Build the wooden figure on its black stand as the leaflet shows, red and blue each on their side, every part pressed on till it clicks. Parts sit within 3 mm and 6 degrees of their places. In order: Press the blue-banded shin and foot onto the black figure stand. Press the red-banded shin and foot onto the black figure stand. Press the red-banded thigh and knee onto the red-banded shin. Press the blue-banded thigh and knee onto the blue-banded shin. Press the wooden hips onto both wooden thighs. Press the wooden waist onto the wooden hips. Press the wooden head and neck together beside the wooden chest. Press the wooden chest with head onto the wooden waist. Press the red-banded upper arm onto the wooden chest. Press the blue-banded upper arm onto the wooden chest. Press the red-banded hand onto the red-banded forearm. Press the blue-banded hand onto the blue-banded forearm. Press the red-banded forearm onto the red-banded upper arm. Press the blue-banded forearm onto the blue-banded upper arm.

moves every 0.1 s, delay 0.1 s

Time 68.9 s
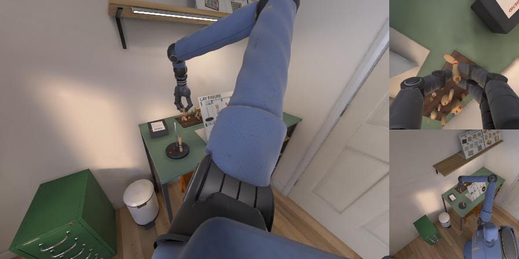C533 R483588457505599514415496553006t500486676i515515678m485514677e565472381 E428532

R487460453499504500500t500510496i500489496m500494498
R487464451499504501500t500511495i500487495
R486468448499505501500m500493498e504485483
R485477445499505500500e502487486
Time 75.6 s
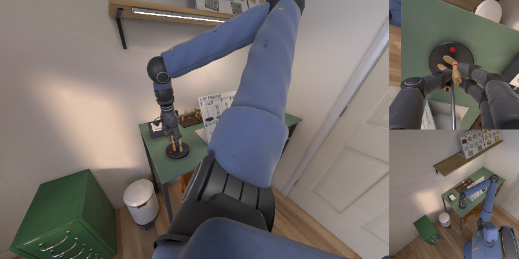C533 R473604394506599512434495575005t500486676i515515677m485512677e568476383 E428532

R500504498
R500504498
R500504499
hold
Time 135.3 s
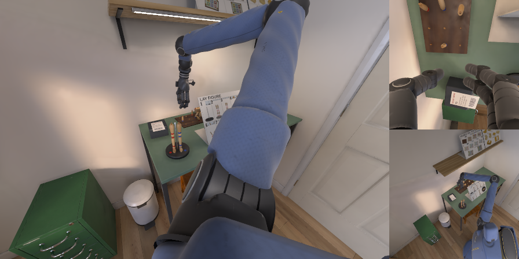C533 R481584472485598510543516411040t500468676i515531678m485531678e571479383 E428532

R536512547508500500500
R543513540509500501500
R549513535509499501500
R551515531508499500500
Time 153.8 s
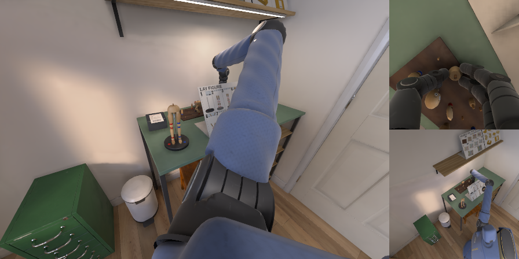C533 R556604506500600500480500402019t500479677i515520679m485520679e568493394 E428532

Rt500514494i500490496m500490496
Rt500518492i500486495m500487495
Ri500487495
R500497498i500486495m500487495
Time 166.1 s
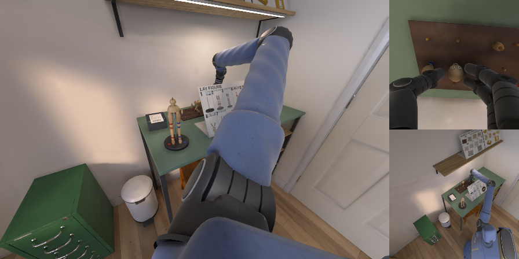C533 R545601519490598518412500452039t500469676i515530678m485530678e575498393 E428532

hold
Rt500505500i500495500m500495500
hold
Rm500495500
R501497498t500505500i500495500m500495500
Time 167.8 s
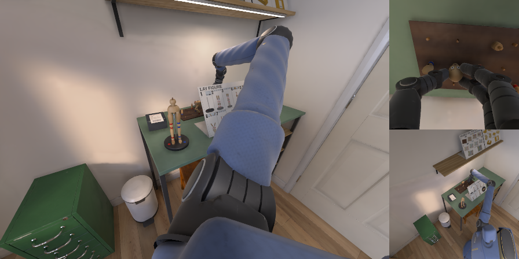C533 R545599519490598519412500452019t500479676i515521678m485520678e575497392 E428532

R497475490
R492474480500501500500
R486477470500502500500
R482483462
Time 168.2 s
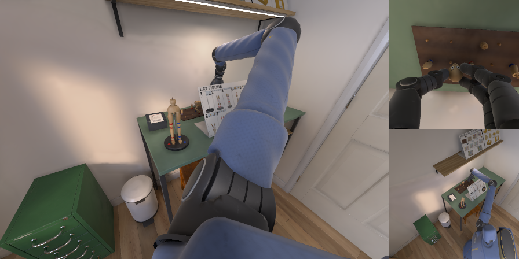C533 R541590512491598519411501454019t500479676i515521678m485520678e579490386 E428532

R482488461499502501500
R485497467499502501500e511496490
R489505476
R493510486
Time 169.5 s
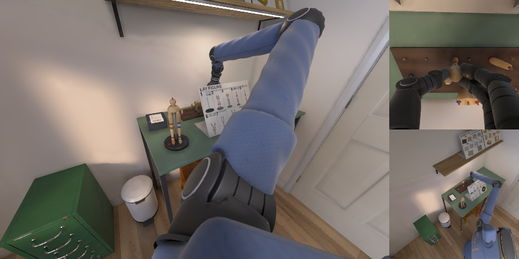C533 R534593497490598518409499458019t500479676i515521678m485520678e586489380 E428532

R500503498
R500503498
R500504499
hold
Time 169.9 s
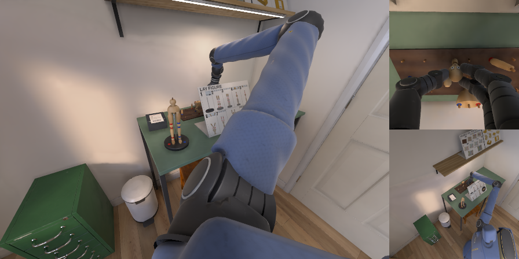C533 R534595497490598518409498458019t500480676i515521678m485520678e587490381 E428532

hold
hold
R500504499t500523490i500480493m500481493
R500508499t500526487i500478491m500479491
R500510499t500527487i500477491m500478491
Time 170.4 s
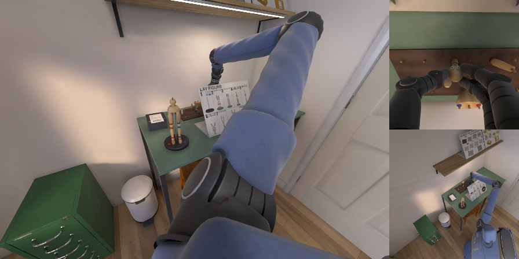C533 R534595497490598518409498458018t500480676i515520678m485520678e587491381 E428532

R500511499
R500510499
R500511499i500478491
hold
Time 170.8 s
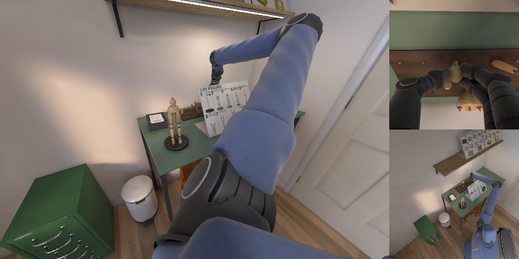C533 R534597498489598518409498458017t500480675i515520677m485520677e587492382 E428532

hold
R499509499
R499506499
R499504499
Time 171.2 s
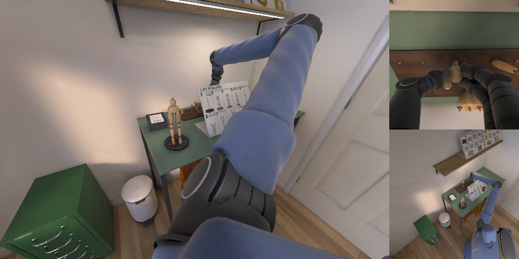C533 R534597498489598518409498458017t500480675i515520677m485520677e587491382 E428532

R499501498
R500496498
R500491498
R500487498
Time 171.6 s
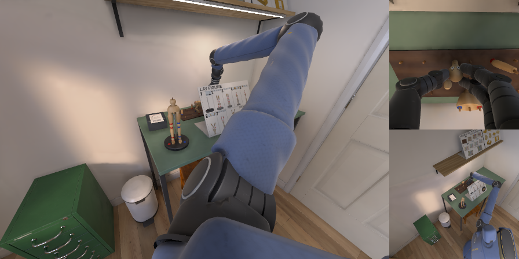C533 R534596497490598518409498458017t500480675i515520677m485520677e587490380 E428532

R500486498
R500491498
hold
hold
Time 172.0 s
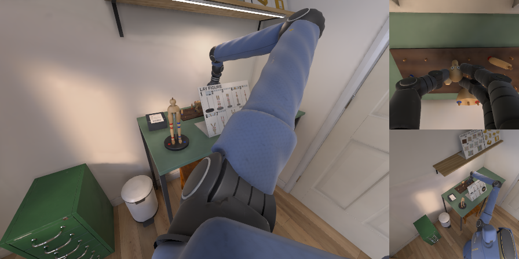C533 R534592497490598518409498458017t500480675i515520677m485520677e587489380 E428532

hold
R500498499
hold
R499495499t500524490i500481493m500481493
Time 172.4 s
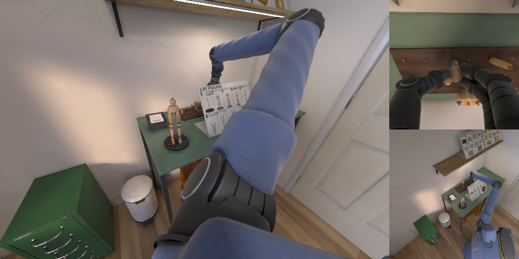C533 R534592497490598518409498458017t500480675i515520677m485520677e586489380 E428532

R499491500t500521491i500482494m500483494
R495485504t500520491i500484494m500484494
R489479509t500519492m500485494
R480475516500499500500t500518493i500485495m500486495
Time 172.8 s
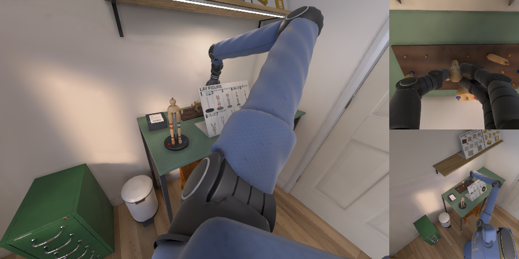C533 R531587499490598518409498458018t500480676i515520678m485520678e583487381 E428532

R472472524
R467474529t500517493i500486495m500487495
R467478529e455508530
R471486525e461513527
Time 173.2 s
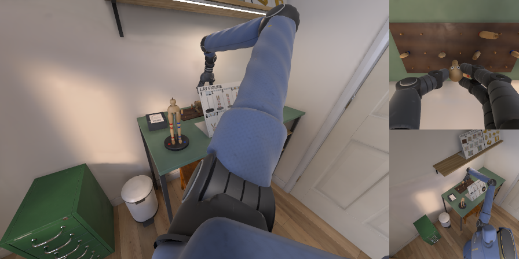C533 R519577511490598517410498457018t500480676i515520678m485520678e567486390 E428532

R477493520i500487495e466511522
R484501513500499501500m500488496e475509516
R492504507t500516494
R498505502
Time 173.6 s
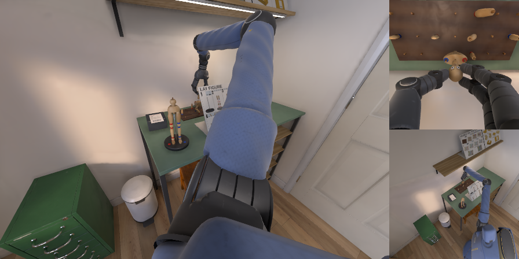C533 R512577517489598517410498457018t500480676i515520678m485520678e558487395 E428532

hold
R500499498501500500500
hold
R500498498
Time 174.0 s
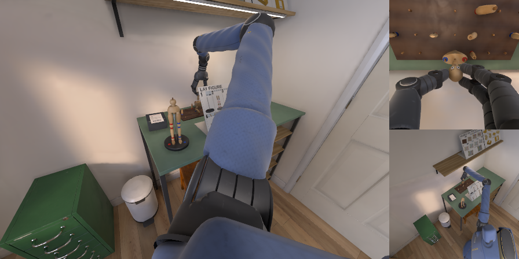C533 R511578518489598517410498457018t500480676i515520678m485520678e558488396 E428532

hold
R500500499500501500500
R500503499499502500500
R500505499
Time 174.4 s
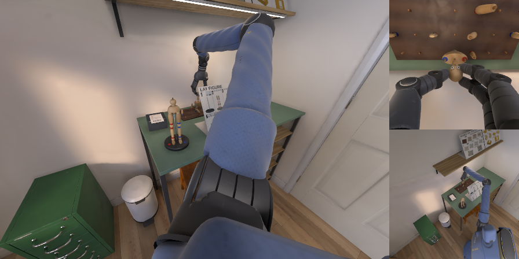C533 R511579518490598517409498458018t500480676i515520678m485520678e557489397 E428532

R500504499
R501503498
R501503498500500500500
R501502498
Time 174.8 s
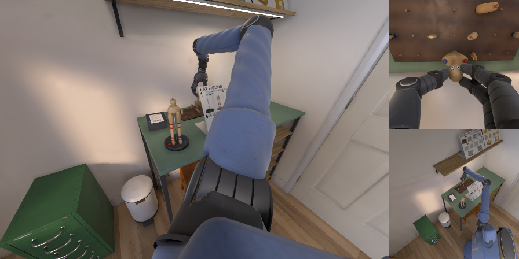C533 R511581518490598516409497458018t500480676i515520678m485520678e558490397 E428532

hold
hold
R500498498
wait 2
R501501499500501500500t500520492i500484495m500485495
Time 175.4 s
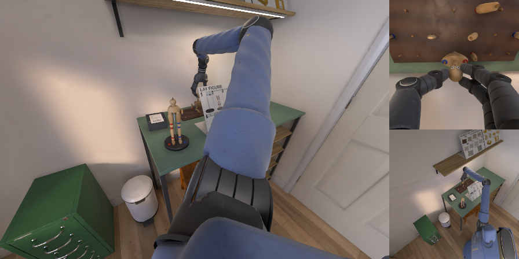C533 R511582518490598516409497458018t500480676i515520678m485520678e558490397 E428532

R500504498500503500500t500527487i500479492m500480492
R500506498i500478491m500479491
R500508499
R501509499
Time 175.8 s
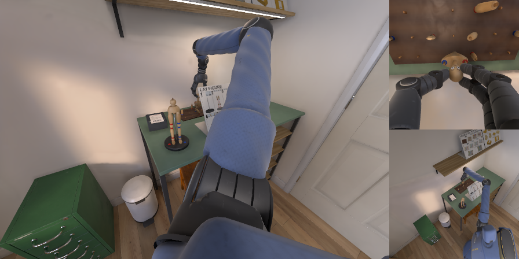C533 R511583519490598517408497461017t500480675i515520677m485520677e558491398 E428532

R500510499
hold
hold
hold
R500504499
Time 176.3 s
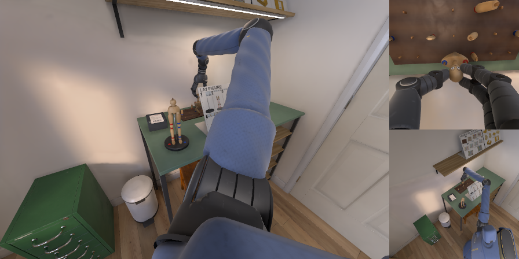C533 R511583519490598517408497461017t500481675i515520677m485520677e558492399 E428532

R500500499
R500495499
R500491498
hold
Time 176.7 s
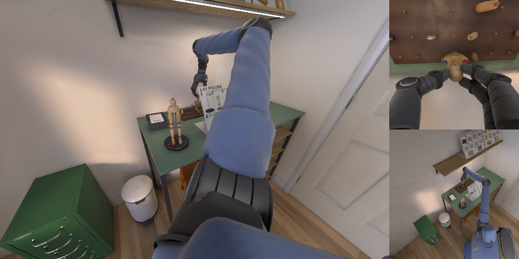C533 R511582518490598516408497461017t500480675i515520677m485520677e557490397 E428532

R501493497
hold
hold
hold
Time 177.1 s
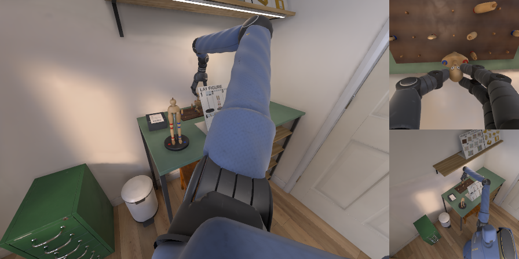C533 R511581518490598516408497461017t500481675i515520677m485520677e557490397 E428532

R500502498
R500504498
R501504498
R501502499
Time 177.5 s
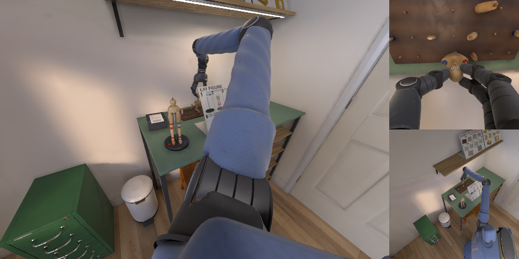C533 R511583518490598516408497461017t500481675i515520677m485520677e558491397 E428532

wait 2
Rt500514494i500489496m500489496
Rt500500501i500499500m500499500
Rt500498500i500501500m500501500
Rt500497500i500503500m500503500
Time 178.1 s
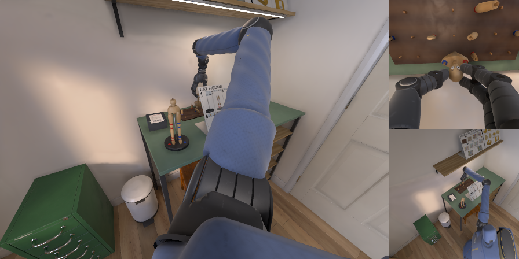C533 R511583518490598516408497461020t500478676i515521678m485521678e558491398 E428532

Rt500497499i500504500m500504500
Rt500492500i500508500m500509500
Rt500488500i500511500m500511500
Rt500490501i500508500m500508500
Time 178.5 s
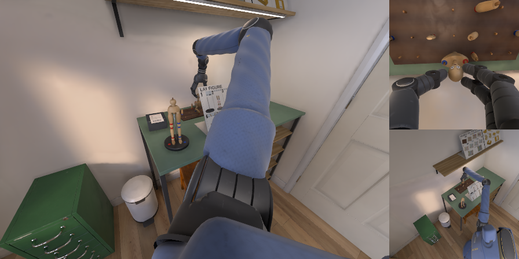C533 R511583518490598516408497461035t500471676i515529678m485529678e558491398 E428532

hold
hold
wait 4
R500496498500499500500
R500492498
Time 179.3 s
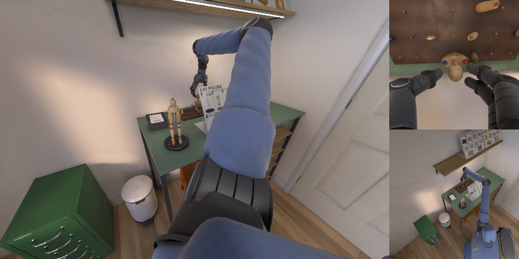C533 R511583518490598516408497460045t500465676i515533678m485533678e557491398 E428532

R501487498501495500500
R501484498501489500500
R501483498502481500500
R501485499503474500500
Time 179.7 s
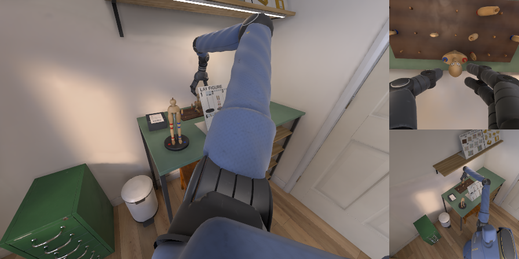C533 R511578518488598516415498447045t500465676i515533678m485533678e556487396 E428532

R502489499503469500500
R502492499503466501500
R501493499503465501500
R501493499504465500500
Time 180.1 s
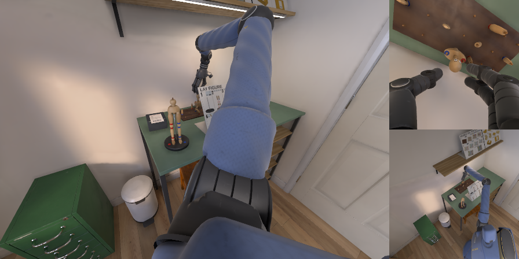C533 R511574518480597512450501413045t500465676i515533678m485533678e554483394 E428532

R501493499504465500500
R501492499504464501500
R501494499503465501500
R501495499503467500500
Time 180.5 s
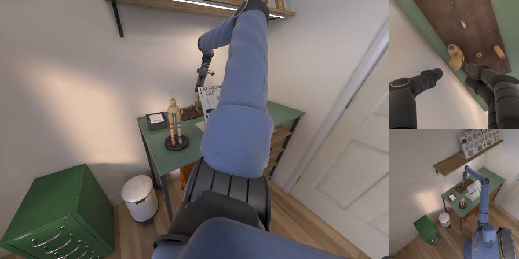C533 R511572518476597505499505400045t500465676i515533678m485533678e547479394 E428532

R500496499503470500500
R500497499503475501500
R501500498502482501500
R501503499501490501500
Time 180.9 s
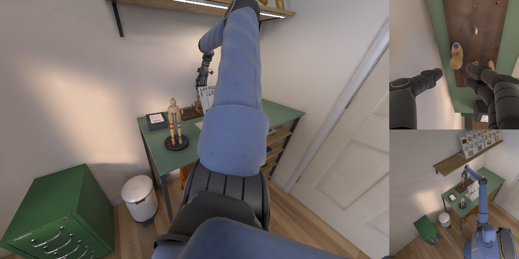C533 R511572518475597499536508407045t500465676i515533678m485533678e541478395 E428532

R501503499501495500500
hold
hold
hold
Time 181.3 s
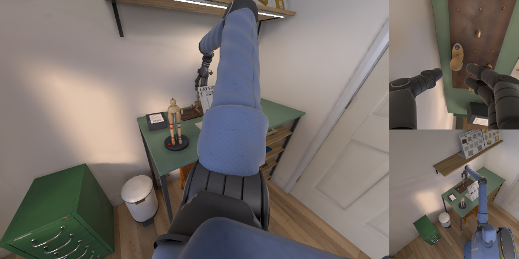C533 R511573518475597498540509409045t500465676i515533678m485533678e540479395 E428532

hold
R501502498
R501507498
R500516499
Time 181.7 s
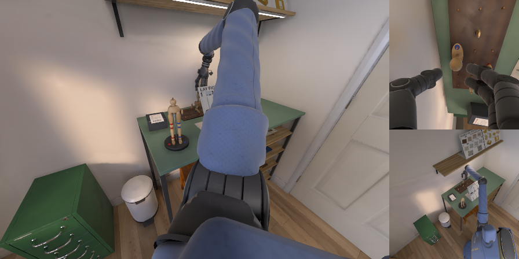C533 R511574518475597498540509409045t500465676i515533678m485533678e541479395 E428532

R500523499
R500530498500499500500
R501532498
R501531498
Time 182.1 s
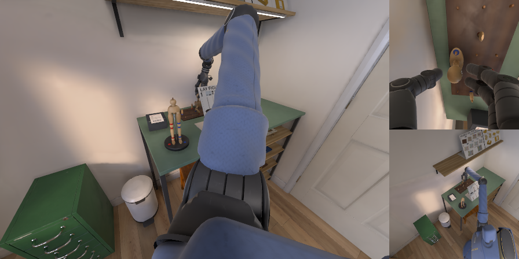C533 R511587518475597498541508409045t500465676i515533678m485533678e544484398 E428532

R500526498500499501500
R500519498
R500511498
hold
